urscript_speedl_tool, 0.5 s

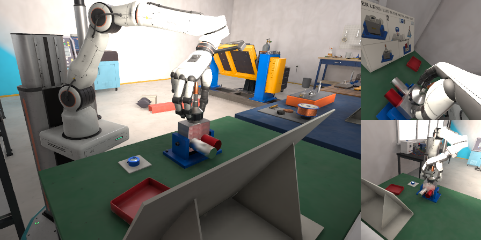R 52 217 691, 2 100 -1, -64 0 -77, 66, tips 21 23 177, 34 111 178, 9 111 178, -14 57 94, -30 56 84. Camera 381, 1 34 94, 100 -3 0

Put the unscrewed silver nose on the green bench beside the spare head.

speedl(in_tool([0.000, -0.001, 0.000, 0.00, 0.00, 0.63]), a=5)
rq_move(190)
set_thumb([0.000, 0.028, 0.000])
set_index([0.000, -0.032, 0.000])
set_middle([0.000, -0.033, 0.000])
set_ring([0.000, 0.000, 0.000])
set_little([0.000, 0.000, 0.000])
